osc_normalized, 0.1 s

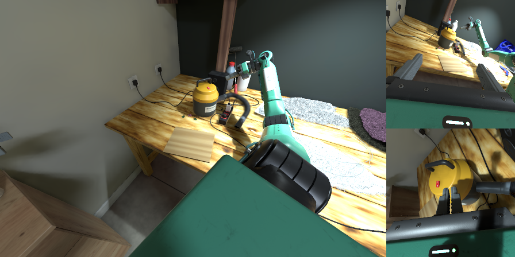R 499 -780 1014, 74 41 -53, 9 -85 -52, 4. L 581 118 1104, 5 -99 -13, -96 -8 27, 110. Camera 111 -61 1347, 49 -52 -70, -72 -69 0

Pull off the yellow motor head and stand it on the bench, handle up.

[0.021, -0.062, -0.128, 0.025, -0.081, 0.048, 0.87, 0.000, 0.000, 0.000, 0.000, 0.000, 0.000, -1.00]
